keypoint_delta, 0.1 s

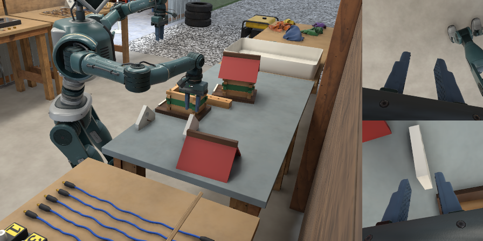R 69 606 1274, 0 100 0, -90 0 44, 35. L -105 453 1853, -1 100 0, -45 0 -89, 35. Base. Camera 736, 2 47 89, 100 -4 0

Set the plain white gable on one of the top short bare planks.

R500503500500499500501499500 L500500500 B500500500
